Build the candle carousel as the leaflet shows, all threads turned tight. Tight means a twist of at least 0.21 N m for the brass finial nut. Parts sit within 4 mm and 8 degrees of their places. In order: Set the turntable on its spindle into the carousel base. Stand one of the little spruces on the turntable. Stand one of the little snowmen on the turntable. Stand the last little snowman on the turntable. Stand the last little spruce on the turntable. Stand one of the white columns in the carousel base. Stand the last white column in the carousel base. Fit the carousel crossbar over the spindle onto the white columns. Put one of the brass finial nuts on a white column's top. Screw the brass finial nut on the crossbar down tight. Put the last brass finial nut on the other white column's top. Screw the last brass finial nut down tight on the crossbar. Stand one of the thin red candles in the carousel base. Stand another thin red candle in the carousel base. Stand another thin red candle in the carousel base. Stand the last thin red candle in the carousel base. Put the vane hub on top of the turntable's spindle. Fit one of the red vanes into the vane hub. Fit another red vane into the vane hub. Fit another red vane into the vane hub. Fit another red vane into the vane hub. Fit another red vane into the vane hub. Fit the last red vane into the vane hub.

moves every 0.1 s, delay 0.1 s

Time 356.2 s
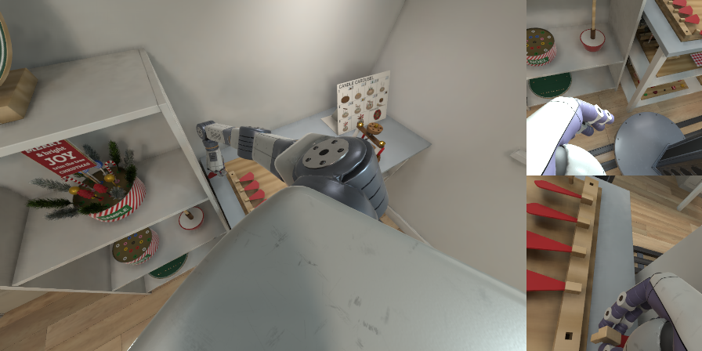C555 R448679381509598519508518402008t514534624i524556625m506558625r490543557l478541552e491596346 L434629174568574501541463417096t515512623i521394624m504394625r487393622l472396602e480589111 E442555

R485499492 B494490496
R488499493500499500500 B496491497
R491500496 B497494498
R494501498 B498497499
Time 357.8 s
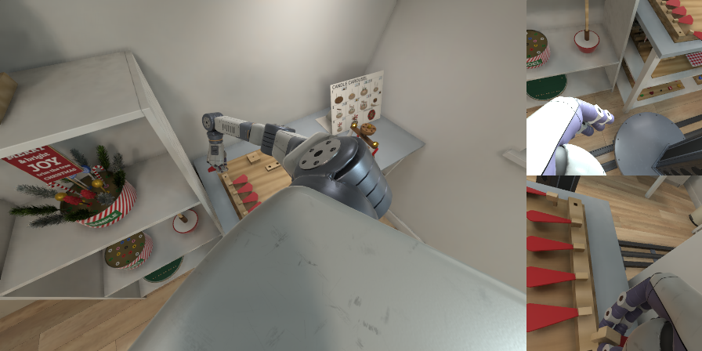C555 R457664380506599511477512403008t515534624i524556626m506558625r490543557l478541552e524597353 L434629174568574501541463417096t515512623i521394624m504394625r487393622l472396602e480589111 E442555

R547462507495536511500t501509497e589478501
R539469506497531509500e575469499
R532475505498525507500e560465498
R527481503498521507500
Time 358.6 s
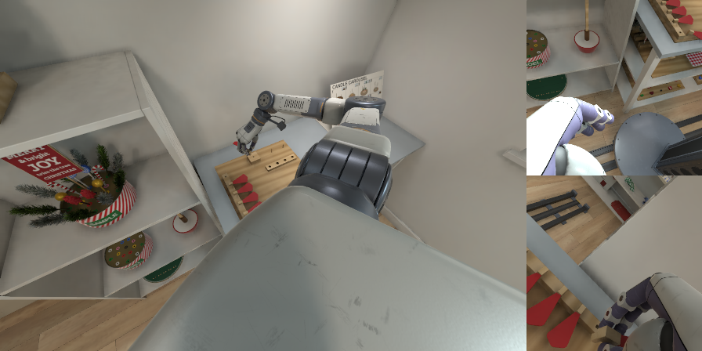C555 R483643384490599505420495440007t515534624i524556625m506557625r490542556l478541551e568574352 L434629174568574501541463417096t515512623i521394624m504394625r487393622l472396602e480589111 E442555

R519491502500512503500e525508479
R520491502501512503500e524518474
R524489503501513503500e524527467
R535486504501516504500e527528459
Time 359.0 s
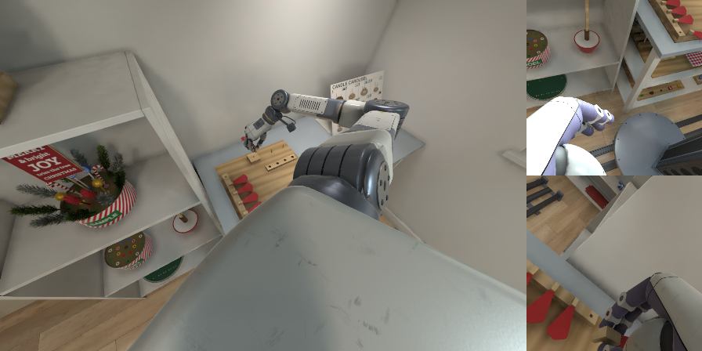C555 R491639384486599508412491454008t515534624i524556625m506557625r490542557l478541552e578576344 L434629174568574501541463417096t515512623i521394624m504394625r487393622l472396602e480589111 E442555

R542486505502517505500e528522457
R537490505502512503500e521513466
R524495503501506501500t501509498m500496498e511506481
R510499502500503500500t501508498m500497498r500501499l500500499
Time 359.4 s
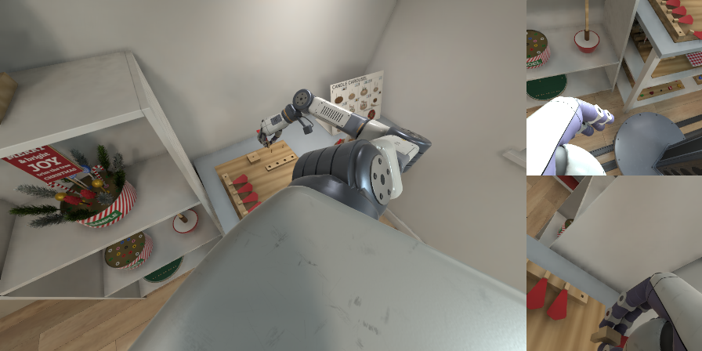C555 R505634386482598513405487473008t515534624i524556625m506557625r490542557l479541552e588585328 L434629174568574501541463417096t515512623i521394624m504394625r487393622l472396602e479589112 E442555

R501501502500501500500t501506498r500500499
Rm500497499
R500500500l500500501
Rr500500501
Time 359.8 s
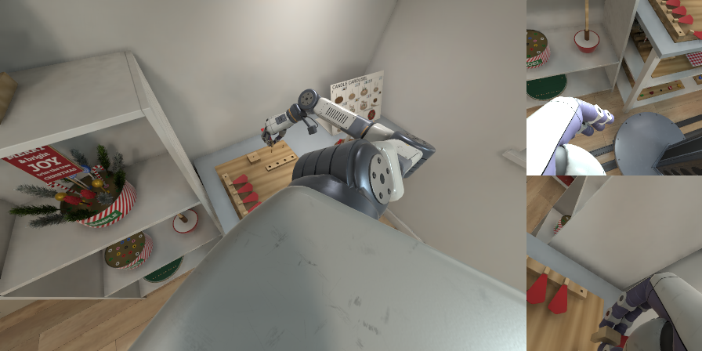C555 R508634387482597514404486475008t515534624i524556625m506558624r490543556l478541551e589586326 L434629174568574501541463417096t515512623i521394624m504394625r487393622l472396602e480589111 E442555

B498496498
B493486495
B486474491
B480463488
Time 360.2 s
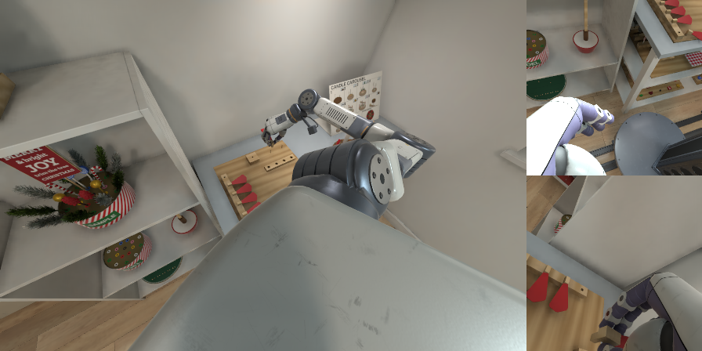C555 R508633387483597514404487475008t515534624i524556625m507557625r490542557l478541552e590586327 L435630175568573501541463416096t515512623i521394624m504394625r487393622l472396602e481589112 E442555

B476455485
B474448482
B473443480
B472442480
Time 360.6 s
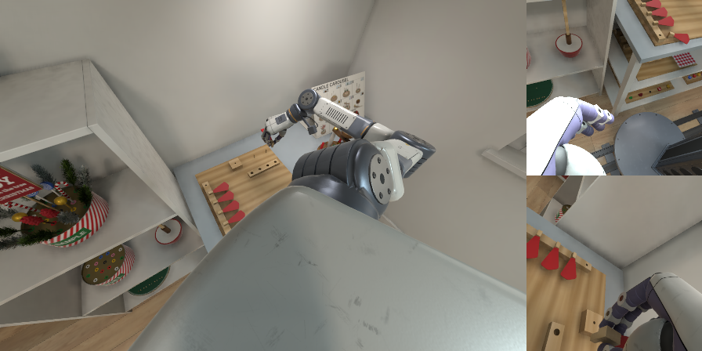C555 R508634387482597514404486475008t515534624i524556625m507557625r490543557l478541552e589586326 L434629174568574501541463417096t515512623i521394624m504394625r487393622l472396602e479589112 E442555

B473442480
B476446481
B480453484
B484460487
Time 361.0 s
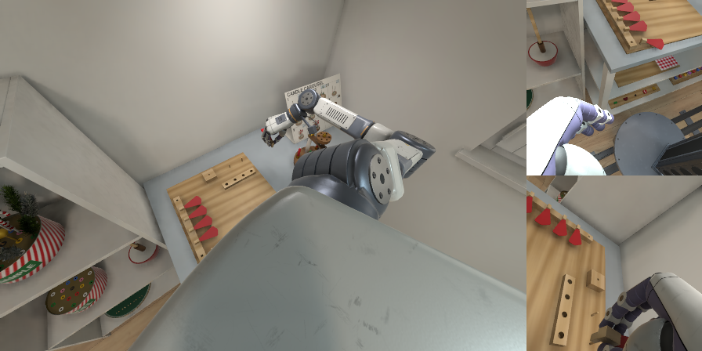C555 R508634387482597514404486475008t515534624i524556625m507557625r490543557l478541552e588586326 L434629174568574501541463417096t515512623i521394624m504394625r487393622l472396602e479589111 E442555

B489471490
B494483494
Rt500506499i500498500 B498494498
hold
